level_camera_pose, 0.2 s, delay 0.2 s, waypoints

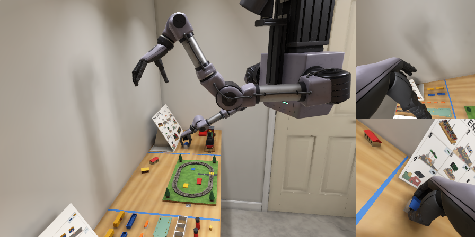R 25 719 1577, 0 100 0, -95 0 32, 23, tips 15 27 124, 22 66 125, 5 65 125, -11 40 63, -27 38 57. L -109 122 875, 0 100 0, 97 0 23, 96, tips 15 12 123, 26 -105 124, 5 -106 125, -16 -106 122, -40 -102 103. Base. Camera 1606, -2 30 95, 100 5 0
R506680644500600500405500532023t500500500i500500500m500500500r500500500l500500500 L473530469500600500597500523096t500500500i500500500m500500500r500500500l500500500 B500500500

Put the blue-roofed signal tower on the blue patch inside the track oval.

R506675643500600500405500532009t501514496i499492498m500492497r500500497l500500497
